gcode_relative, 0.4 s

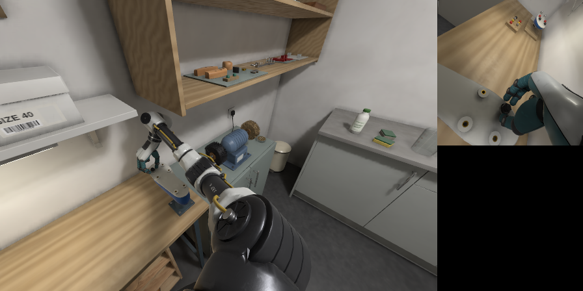R 506 -436 1024, 0 0 -100, 35 94 0, 22, tips 15 28 124, 24 65 125, 6 65 125, -10 40 66, -21 39 60. Base. Camera 29 -86 1535, 31 -74 -60, -92 -39 1

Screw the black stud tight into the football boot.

G91 G1 X0.8 Y1.2 Z-0.2 A0.3 B-0.1 C-0.1 S13.1
M100 (thumb) -0.2 4.9 0.0
M100 (index) -0.1 -4.5 -0.1
M100 (middle) 0.8 -5.5 -0.2
